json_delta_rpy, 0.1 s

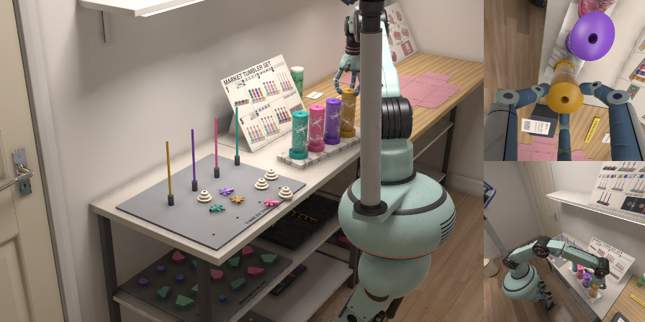R 379 -532 208, 1 2 -100, 96 -28 0, 50, tips 0 -33 145, 29 17 146, -28 16 145. Base. Camera -680 1596 1057, 53 -72 -44, -80 -59 0

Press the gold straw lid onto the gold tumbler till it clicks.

{"arm": {"position": {"x": 0.3, "y": -0.4, "z": -0.9}, "grip": 0.25}}
